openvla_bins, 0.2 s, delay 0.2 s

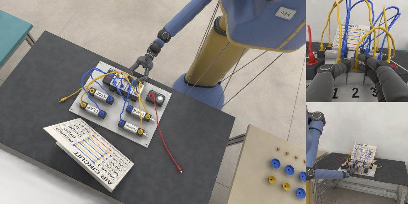R -119 -135 1284, -51 82 -27, -85 -52 4, 3, tips 0 -15 175, 15 10 179, -15 12 177. Base. Camera 1251, 10 -32 -94

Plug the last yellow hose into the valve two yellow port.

128 127 126 128 128 128 0 128 128 128 128 128 128 128 128 128 128 128 128
